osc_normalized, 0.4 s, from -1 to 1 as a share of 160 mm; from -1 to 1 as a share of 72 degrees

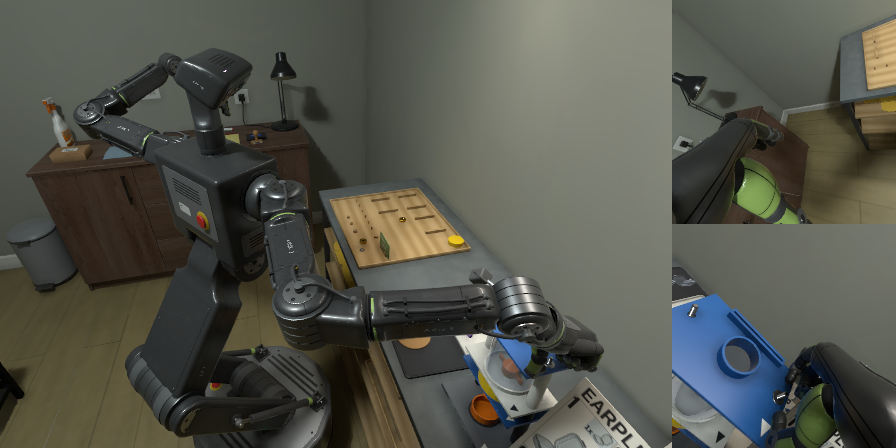R 122 -779 255, 5 -14 -99, 89 -45 10, 22, tips 16 19 106, 17 68 108, 7 43 73, -10 42 63, -22 39 58. L 312 483 385, 0 0 -100, -100 0 0, 96, tips 15 12 123, 21 -106 124, 4 -106 125, -13 -107 122, -28 -104 102. Base. Camera -416 -793 815, 61 57 -55, 67 -74 -3

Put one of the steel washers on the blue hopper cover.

[0.003, 0.000, 0.088, 0.000, 0.000, 0.000, 0.52, 0.010, 0.015, 0.001, 0.000, 0.000, 0.000, 0.000, 0.000, 0.000, 0.000, -0.006, 0.008, -0.002, 0.001, 0.008, 0.000, -0.003, 0.001, 0.000, 0.000, 0.000, -1.00, 0.000, 0.000, 0.000, 0.000, 0.000, 0.000, 0.000, 0.000, 0.000, 0.000, 0.000, 0.000, 0.000, 0.000, 0.000, 0.000, 0.000, 0.000]
